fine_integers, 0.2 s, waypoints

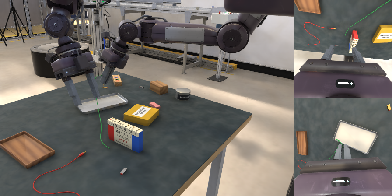R 610 -13 126, 35 28 -90, 17 -96 -23, 6. L 468 176 157, -42 -3 -91, 7 -100 0, 60. Base. Camera -58 555 439, 57 -71 -41, -77 -63 2
60995,-1343,12562,-28232,-1827,-5410,584,46836,17571,15714,30505,1021,-6785,5964,0,0,0

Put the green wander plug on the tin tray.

64443,-2399,9562,-28300,-1028,-5218,11,46878,17506,15699,30540,947,-6746,5964,32,0,0
